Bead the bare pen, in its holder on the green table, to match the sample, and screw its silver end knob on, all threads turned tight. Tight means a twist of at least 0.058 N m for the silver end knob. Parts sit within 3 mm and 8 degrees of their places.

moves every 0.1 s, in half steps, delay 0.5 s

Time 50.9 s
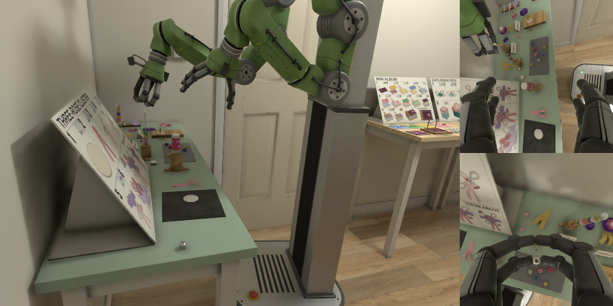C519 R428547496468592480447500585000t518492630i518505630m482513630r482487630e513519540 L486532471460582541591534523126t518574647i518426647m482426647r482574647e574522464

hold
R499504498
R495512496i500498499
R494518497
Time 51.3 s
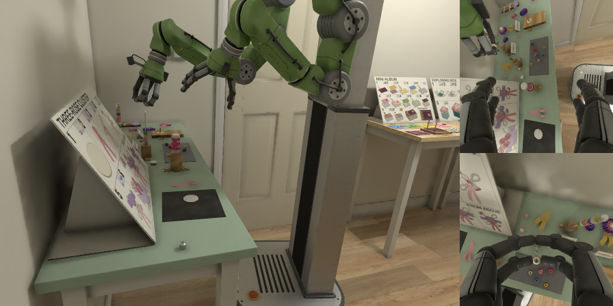C519 R428547496467592479447500585000t518492630i518505630m482513630r482487630e513518540 L487532471460582541591534523126t518574647i518426647m482426647r482574647e574522464

R496518497
R500516500
R503512501
R504524503
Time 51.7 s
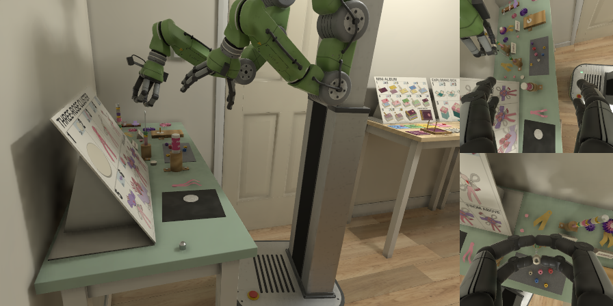C519 R428548496467592479447500585000t518492630i518505630m482513630r482487630e513518540 L487532471460582541591534523126t518574647i518426647m482426647r482574647e574522464

R503544501
R501560502t500502500
R501564502
R501554502
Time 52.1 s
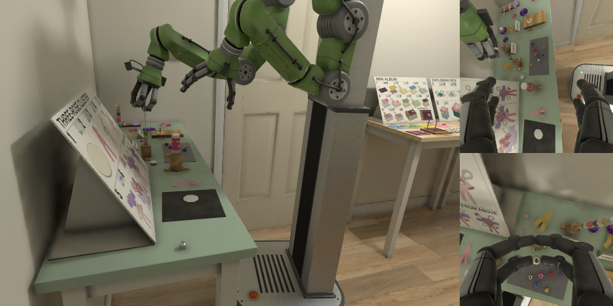C519 R426551495467592479447500585000t518492630i518505630m482513630r482487630e513519540 L486532471460582541591534523126t518574647i518426647m482426647r482574647e574522464

R503534501t500502499
R503514501t500501499
hold
hold
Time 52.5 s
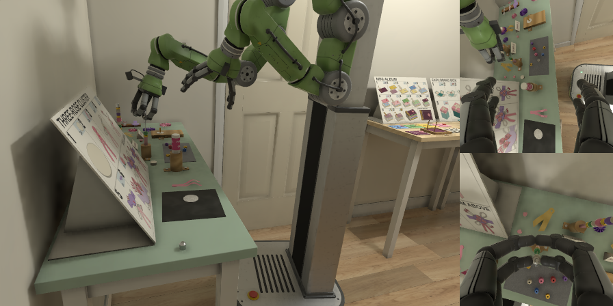C519 R427561495468592479447500585000t518492630i518505630m482513630r482487630e514521541 L487532471460582541591534523126t518574647i518426647m482426647r482574647e574522464

hold
Rt500500499i500499499m500498499r500502499
R502500499t500495500i500506500m500502499r500498499
Rt500489501i500513500m500506500r500494500
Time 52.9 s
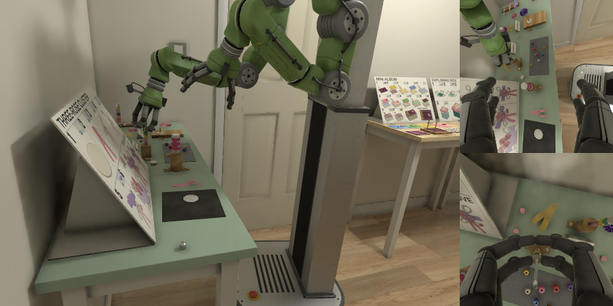C519 R426569495467592479447500585000t518493630i518505630m482513630r482487630e516522541 L486532471460582541591534523126t518574647i518426647m482426647r482574647e574522464

Rt500488501i500514500m500507500r500493500
Ri500510501
hold
hold
Ri500501500
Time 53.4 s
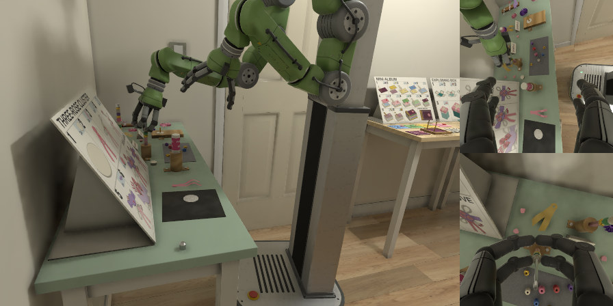C519 R426569495467592479447500585002t518490630i518508630m482514630r482486630e516522541 L487532471460582541591534523126t518574647i518426647m482426647r482574647e574522464

hold
hold
R501490502
R501476502
R503452501
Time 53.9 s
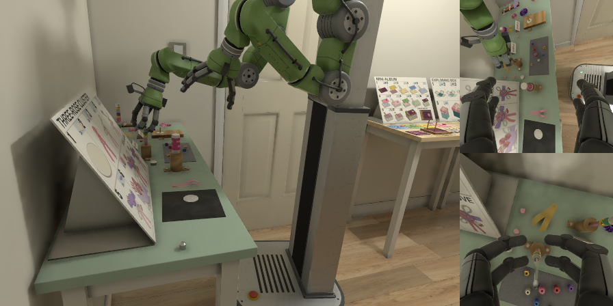C519 R427569495467592479447500585025t518479631i518520631m482521631r482480630e516522541 L487532471460582541591534523126t518574647i518426647m482426647r482574647e574522464

R503426501
R504408503
R507400505e479482491
R521428518501510497500e497492499
R542480537501522497500e531510515
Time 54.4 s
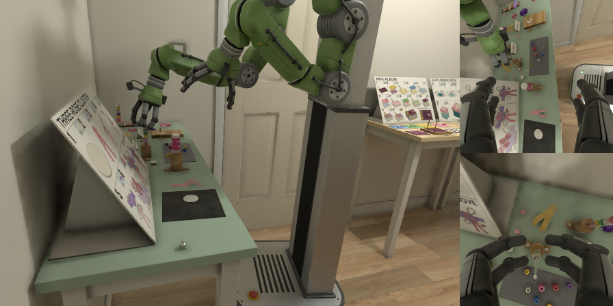C519 R426566495467592479447500585025t518479631i518520631m482521631r482480630e516522541 L487532471460582541591534523126t518574647i518426647m482426647r482574647e574522464

R553532544501528497500e555524527
R547570541502530499500e561530529
R537588532502532499500e557528527
R534592530500532500500e553526524 Le497500499
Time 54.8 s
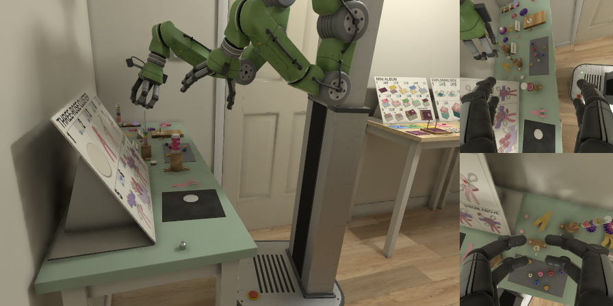C519 R428546496466592479448500586025t518479631i518520631m482521630r482480630e513519540 L487532471460581542591534523126t518574647i518426647m482426647r482574647e574522464

R534592530501530502500
R534592530501530502500
R533584528499528503500
R529570525500524504500
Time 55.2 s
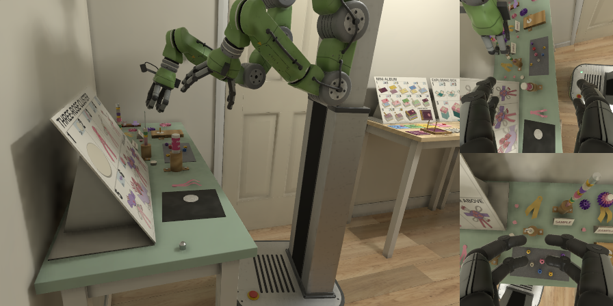C519 R437555504464592487467500595025t518479631i518520631m482521631r482480630e523523544 L487532471459581541591534523126t518574647i518426647m482426647r482574647e574522464

R523550517500516504500
R512528510499508503500
R506512503500504500500
hold
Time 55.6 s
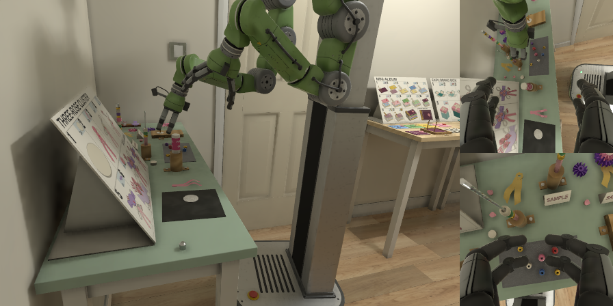C519 R444576511462592496490500600025t518479631i518520631m482521631r482480630e534528549 L487532471460582541591534523126t518574647i518426647m482426647r482574647e574522463

hold
R501498502
hold
R501506502
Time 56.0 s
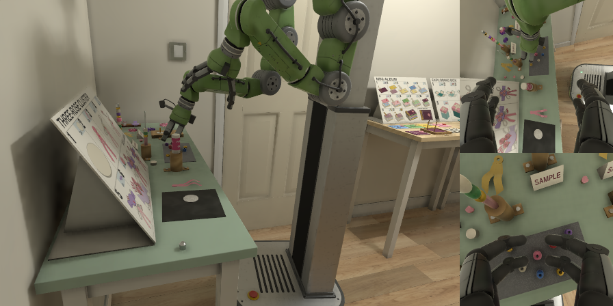C519 R448585514460592500501500600025t518479631i518520631m482521631r482480630e539529552 L487532471460582541591534523126t518574647i518426647m482426647r482574647e574522463

R501516502
R501526502
R501532502
R502528499
R500516500
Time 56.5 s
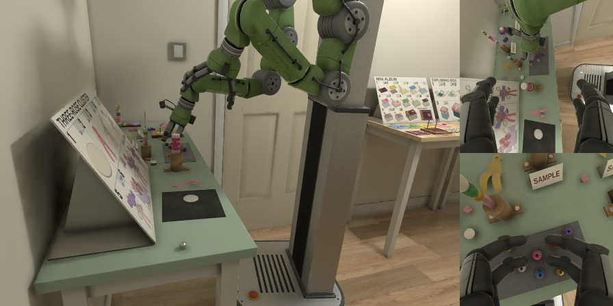C519 R448585514460592501501500600025t518479631i518520631m482521631r482480630e540529552 L487532471460582541591534523126t518574647i518426647m482426647r482574647e574522463

R503508501
hold
hold
Rt500504500i500497500m500498501r500502501
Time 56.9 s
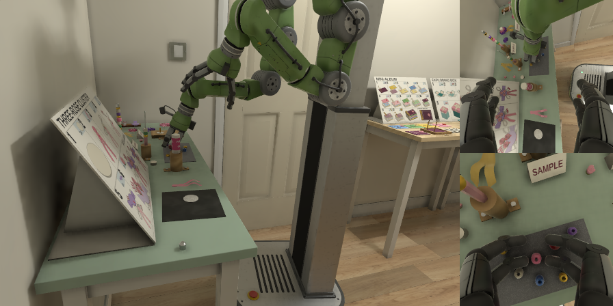C519 R448591514460592501501500600025t518479631i518520631m482521631r482480630e539529552 L487532471460582541591534523126t518574647i518426647m482426647r482574647e574522463

Rt500506500i500495500m500496501r500504501
Ri500495500
Rt500504500i500495500m500495500r500505500
Ri500495500m500495500r500505500
Rt500503500i500495500m500495500r500505500
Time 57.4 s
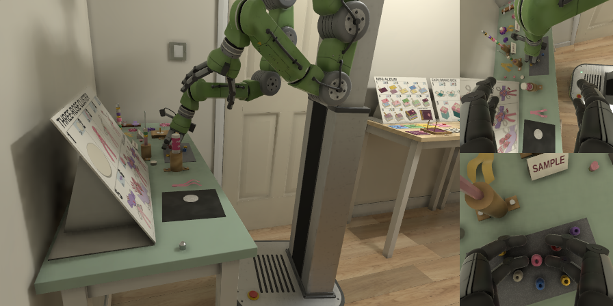C519 R448593514460592501501500600025t518479631i518520631m482520630r482480630e539530552 L487532471460582541591534523126t518574647i518426647m482426647r482574647e574522463

Rt500503500i500495500m500501500r500499500
Rt500504500i500495500m500501500r500499500
Rt500504500i500495500
Rt500504499i500495500
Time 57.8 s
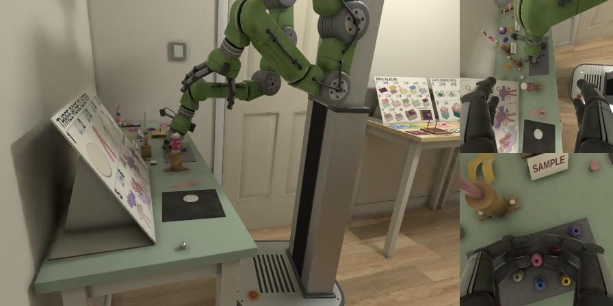C519 R448593514460592501501500600014t518485631i518515631m482517631r482484631e539530552 L487532471460581541591534523126t518574647i518426647m482426647r482574647e574522463

Rt500504500i500496500
Rt500504500
Rt500504500
Rt500500498i500497497m500498499r500502499
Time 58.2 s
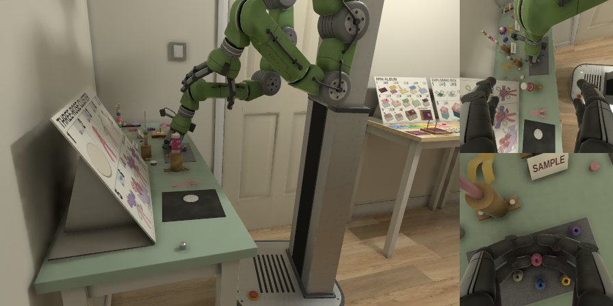C519 R448593514460592501501500600005t518489631i518510631m482516630r482485630e539530552 L487532471460581541591534523126t518574647i518426647m482426647r482574647e574522463

R501500502t500500498i500496497m500497499r500503499
R501488502t500501498i500494497m500496499r500504499
R500474500i500495498
R498460496498498501500
R497448495500494500500
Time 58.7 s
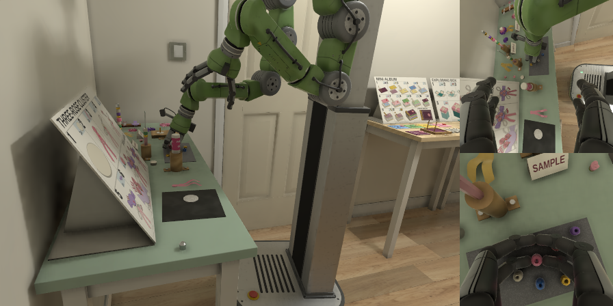C519 R448593514460592501501500600000t518494632i518506632m482516630r482485630e539530552 L487532471460582541591534523126t518574647i518426647m482426647r482574647e574522463

R494428492500486500500
R489412488499480498500
R486406487501478497500
R485406485501476497500i500497498
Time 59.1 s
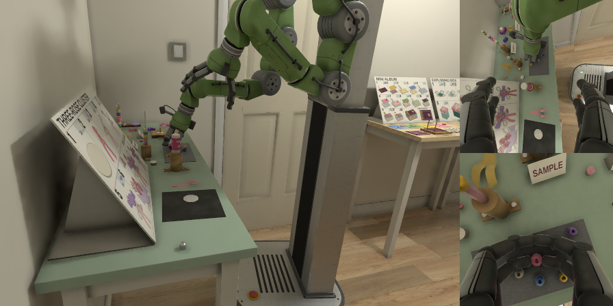C519 R448589514460592500501500600000t518492631i518504631m482515630r482485630e540529552 L487532471460582541591534523126t518574647i518426647m482426647r482574647e574522463

R481406481500474500500t500502499
R473410474500474500500
R457426462500474500500t500501499
R447444451500474500500
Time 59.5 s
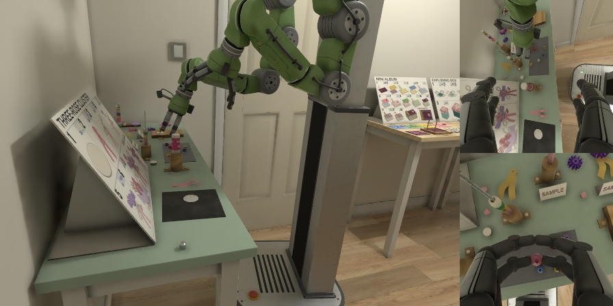C519 R446573512461592495490501599000t518492631i518504631m482515630r482485630e538528552 L487532471460581541591534523126t518574647i518426647m482426647r482574647e574522463

R448466453500476500500
R456482460500482500500
R472492476498490501500
R487496489
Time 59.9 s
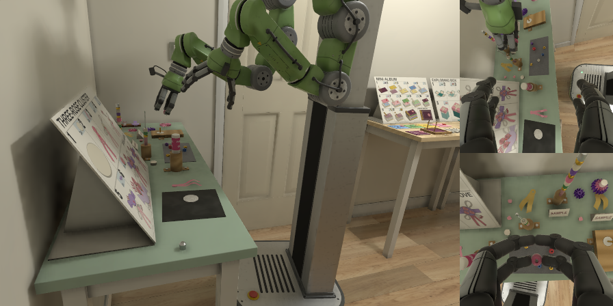C519 R440553507462592488471500596000t518492631i518505631m482515630r482485630e530524548 L487532471459581541591534523126t518574647i518426647m482426647r482574647e574522463

R499498498498498501500
hold
R503500501
hold
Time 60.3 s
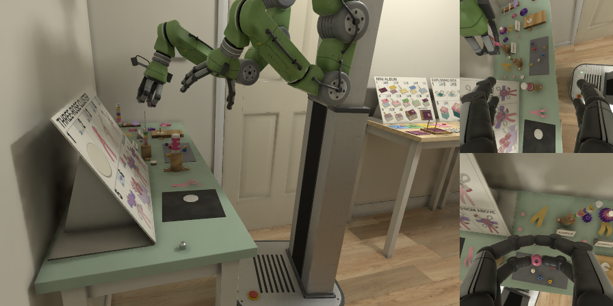C519 R429547497465592483456500590000t518492631i518504630m482515630r482485630e516519541 L486532471460582541591534523126t518574647i518426647m482426647r482574647e574522463

hold
Ri500498499
hold
hold
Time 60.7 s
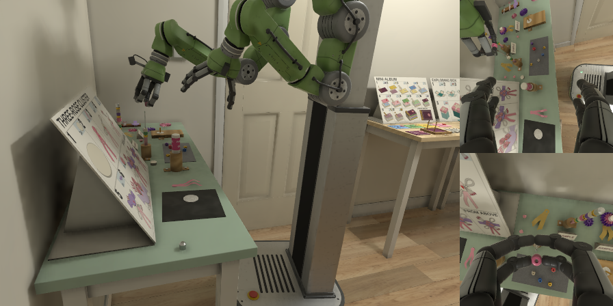C519 R429547497465592481455501589000t518492631i518504630m482515630r482485630e515518540 L487532471460582541591534523126t518574647i518426647m482426647r482574647e574522464

R497502499
R490510494i500498498
R489514492
R494514497t500501499
R500514500
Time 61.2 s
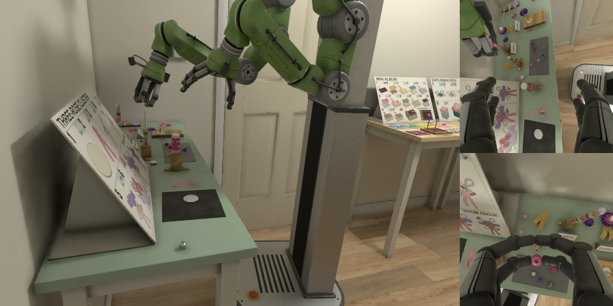C519 R428547496465592481455501589000t518492631i518505630m482515630r482485630e515518540 L486532471460582541591534523126t518574647i518426647m482426647r482574647e574522464

R503512501
R503520501
R503534501
R501548502
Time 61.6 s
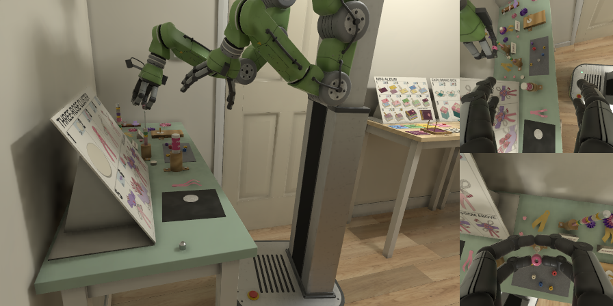C519 R426550495465592481455501589000t518492630i518505630m482515630r482485630e513518539 L486532471460582541591534523126t518574647i518426647m482426647r482574647e574522463

R501556502
R501546502
R504528503
R504512503
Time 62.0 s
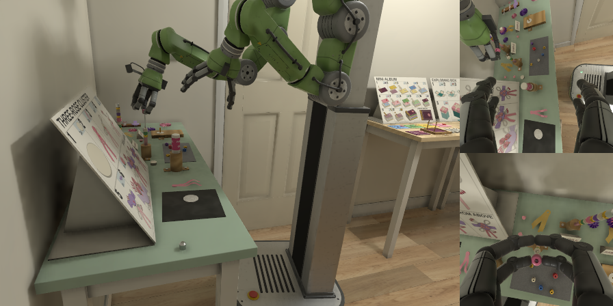C519 R426554495465592481455501589000t518492630i518505630m482515630r482485630e514519540 L487532471460582541591534523126t518574647i518426647m482426647r482574647e574522464

R503502501
hold
hold
Ri500498499
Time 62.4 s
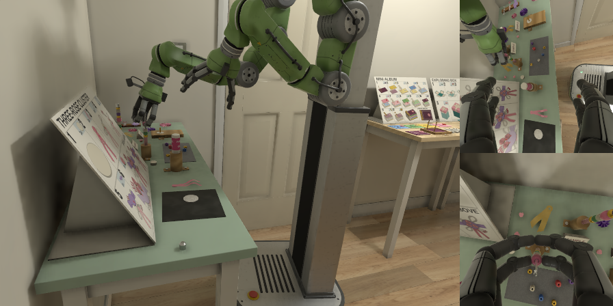C519 R426565495465592481455501589000t518492630i518505630m482515630r482485630e516521541 L486532471460582541591534523126t518574647i518426647m482426647r482574647e574522463

Rt500497500i500503500m500499499r500501499
R503500501t500492501i500511501m500502500r500498500
Rt500489500i500515500m500504500r500496500
Rr500496500
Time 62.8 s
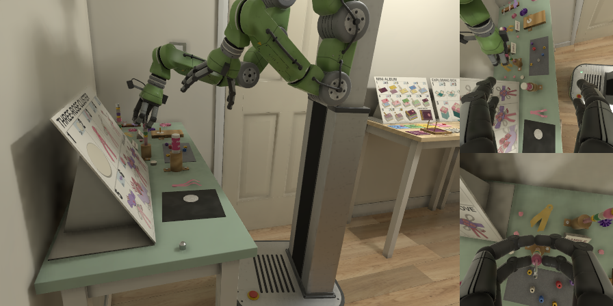C519 R426566495465592481455501589000t518492630i518505630m482515630r482485630e516522541 L487532471460582541591534523126t518574647i518426647m482426647r482574647e574522464

Ri500507500
Rt500499500
hold
R501496502t500501500i500500501
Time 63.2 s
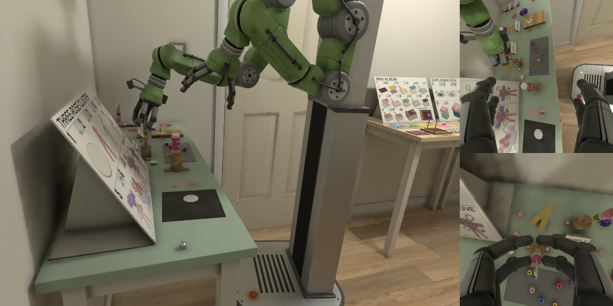C519 R426566495465592481455501589008t518487631i518510630m482516630r482484630e516522541 L487532471460582541591534523126t518574647i518426647m482426647r482574647e574522464

R501480502
R501460502i500499500
R502432499
R505412502
R516414514
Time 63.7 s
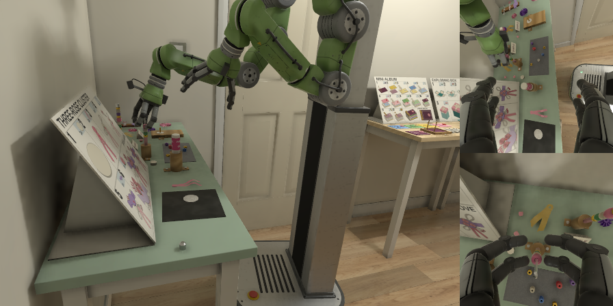C519 R426566495465592481455501589023t518480630i518520630m482519630r482481630e516522541 L487532471460582541591534523126t518574647i518426647m482426647r482574647e574522464

R531438529502498499500
R544496540503498496500
R552550547503498496500
R554576551503498496500
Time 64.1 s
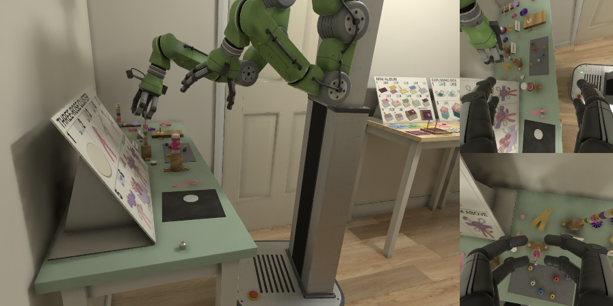C519 R426555495464591481455501589022t518481630i518519631m482519630r482481630e515520540 L487532471460582541591534523126t518574647i518426647m482426647r482574647e574522464

R553580549503498496500
R551582545501498497500
R551582545502496499500
R551580545504496498500
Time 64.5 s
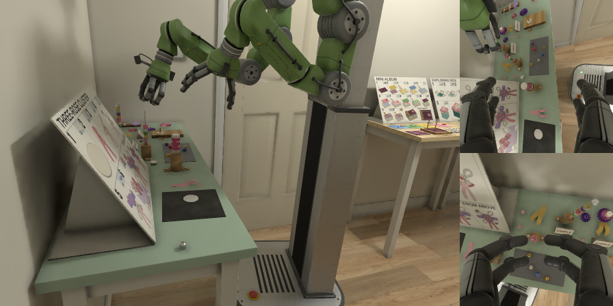C519 R434548502465592482454500589022t518481630i518519631m482519630r482481630e518519543 L487532471460581542591534523126t518574647i518426647m482426647r482574647e574522464

R551578545
R544570540501498497500
R535556531
R522536520502500499500
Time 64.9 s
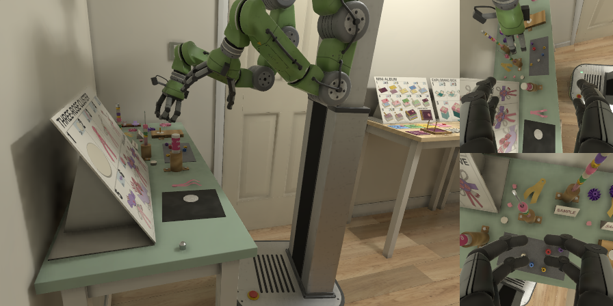C519 R445566512468593482453500588022t518481630i518519631m482519630r482481630e533525550 L487532471460582541591534522126t518574647i518426647m482426647r482574647e574522463

R512516510
R506504503
R503500501
hold
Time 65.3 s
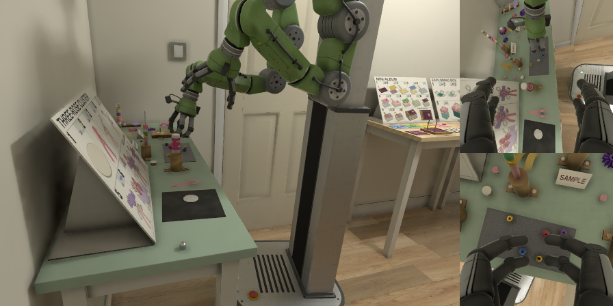C519 R455582521470594483451500587022t518481630i518519631m482519630r482481630e546528556 L487532471460581541591534522126t518574647i518426647m482426647r482574647e574522463

hold
R501512502
R501524502
R501532502
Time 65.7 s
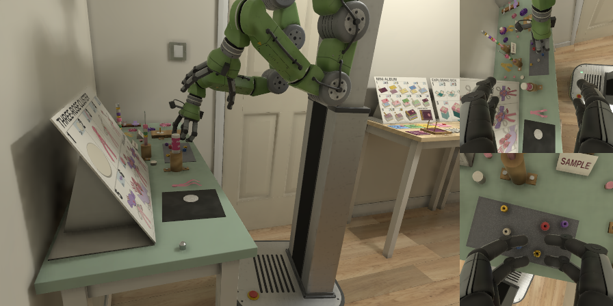C519 R457585523470594483451500587022t518481630i518519631m482519630r482481630e549528557 L487532471460582541591534523126t518574647i518426647m482426647r482574647e574522463

R501534502
R500524500
R502512499
R503504501
R503504501m500500501r500500501
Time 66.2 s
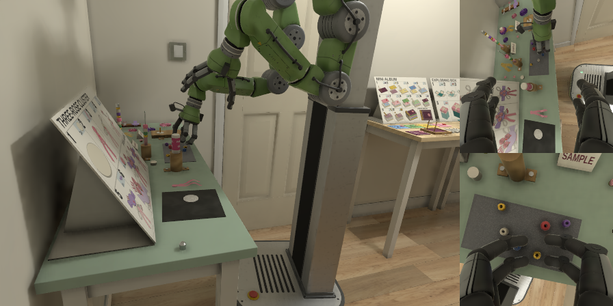C519 R457589523470594483451500587022t518481630i518519631m482519630r482481630e549528557 L487532471460582541591534523126t518574647i518426647m482426647r482574647e574522463

hold
hold
Rt500505500i500495500m500496501r500504501
hold
Ri500495500m500495500r500504500
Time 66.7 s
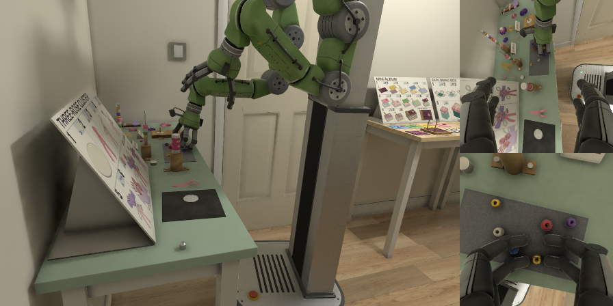C519 R457593523470594483451500587022t518481630i518519631m482519630r482481630e549529557 L487532471459581541591534523126t518574647i518426647m482426647r482574647e574522463

Rt500503500i500495500m500495500r500504500
Ri500495500m500495500r500504500
Rt500503500i500495500m500496501r500504501
Rt500503500i500495500m500501501r500499501
Rt500504500i500495500
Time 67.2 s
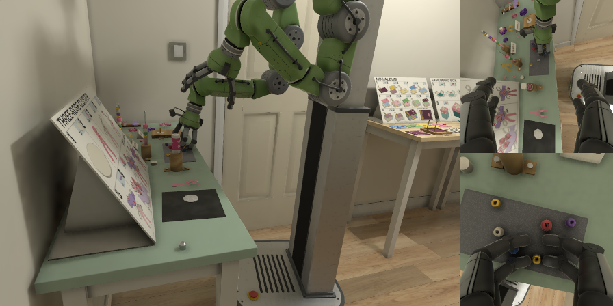C519 R457593523470594483451499587014t518485630i518515631m482516630r482484630e549529557 L487532471459581541591534523126t518574647i518426647m482426647r482574647e574522463

Rt500504500i500495500
Rt500504500
Rt500504500
Rt500502500
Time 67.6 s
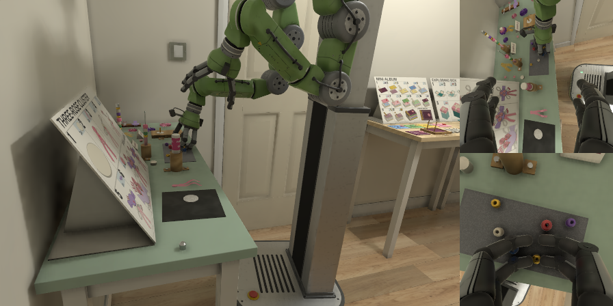C519 R457593523470594483451499587006t518488630i518510631m482512630r482487630e549529557 L487532471459581541591534523126t518574647i518426647m482426647r482574647e574522463

R503496501t500501498i500496497m500497499r500502499
R503482501
R495466496t500501498i500495497r500504499
R490452489m500497499e486502496
R479438477500498500500e470500491
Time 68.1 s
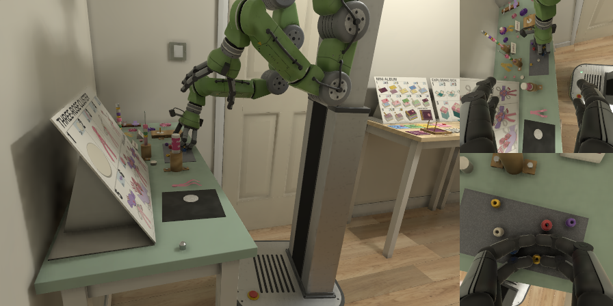C519 R457593523470594483451499587000t518493631i518506631m482513630r482486630e549529557 L487532471460581541591534523126t518574647i518426647m482426647r482574647e574522463

R467424468e452496482
R459416461499498498500e440490477
R458414459e434488474
R457414457499498498500
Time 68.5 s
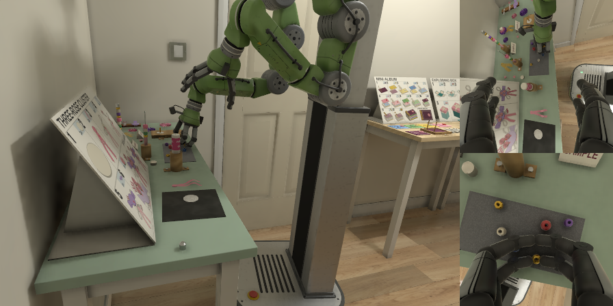C519 R457590523470594483451500587000t518492630i518505630m482512630r482487630e549528557 L487532471460582541591534522126t518574647i518426647m482426647r482574647e574522463

R458414459
R454418456500498500500
R449428450500496500500i500497498
R447446447
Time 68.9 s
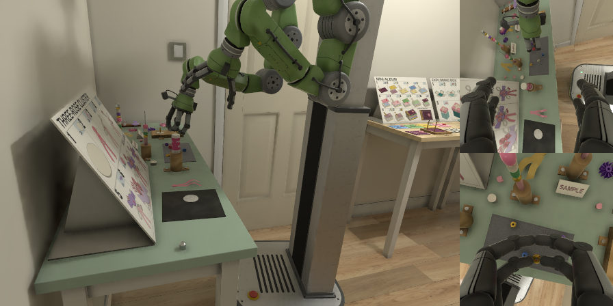C519 R450574517470594483450500586000t518492630i518504630m482512630r482487630e540528554 L487532471460582541591534523126t518574647i518426647m482426647r482574647e574522463

R449466450t500501499
R462482461
R479494477
R494498492
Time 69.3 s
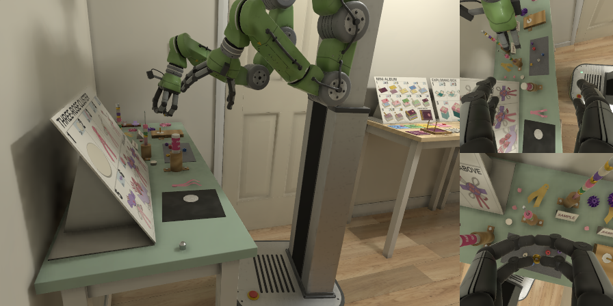C519 R440556507471594482449500586000t518492630i518504630m482512630r482487630e525523547 L487532471460582541591534523126t518574647i518426647m482426647r482574647e574522463

R500498500
hold
Ri500498499
hold
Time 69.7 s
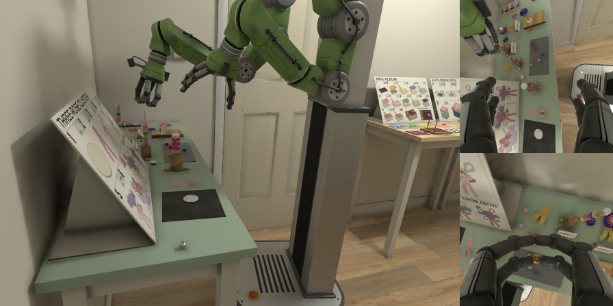C519 R429548497472594482447500585000t518492630i518504630m482512630r482487630e512516539 L486532471460582541591534523126t518574647i518426647m482426647r482574647e574522463

hold
R497508499
R494516497
R496516497
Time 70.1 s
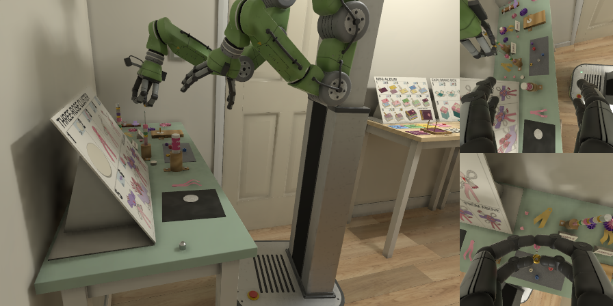C519 R428548495471594482447500585000t518492630i518504630m482512630r482487630e511516539 L487532471460581541591534523126t518574647i518426647m482426647r482574647e574522464

R500512500
R503512501
R503512501
R501518502
